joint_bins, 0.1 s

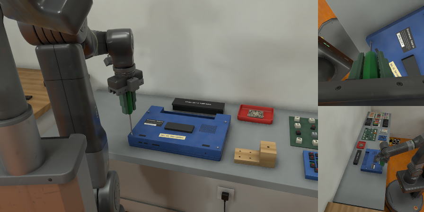R joints 0 6 100 0 74 -47, 386 -64 967, 0 0 -100, 74 -68 0, 24. Torso joints 326. Base. Camera -486 -192 1438, 88 3 -47, 0 -100 -5

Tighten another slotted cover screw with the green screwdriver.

128 128 128 128 128 172 0 128 128 128 128
